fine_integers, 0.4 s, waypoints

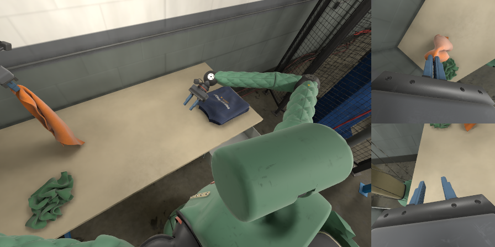R 606 -254 1056, -12 81 -58, 99 15 0, 40. L 864 417 1317, 26 0 -97, -87 -43 -24, 4. Base. Camera 118 198 1828, 42 -39 -82, -58 -81 9
60637,-25439,105635,-15012,-17440,-7803,4016,86419,41693,131674,-25224,15920,-3370,427,0,0,0

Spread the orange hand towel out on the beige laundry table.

60655,-25314,105647,-15015,-17444,-7797,4016,85534,39278,133643,-24614,16496,-3494,0,0,0,-1
